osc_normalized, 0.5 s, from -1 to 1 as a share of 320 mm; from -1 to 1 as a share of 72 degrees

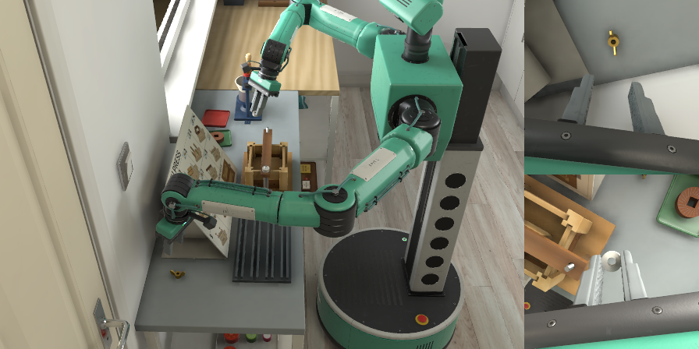R 532 -103 182, 29 23 -93, 63 -77 0, 19. L 726 488 132, 19 -11 -98, 46 89 -1, 39. Base. Camera 438 1539 1219, 4 -78 -63, -100 -4 -1

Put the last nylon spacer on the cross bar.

[-0.112, 0.129, -0.029, 0.000, -0.004, 0.007, 0.79, 0.000, 0.002, -0.217, 0.000, 0.000, 0.000, 0.30, 0.000, 0.000, 0.000]
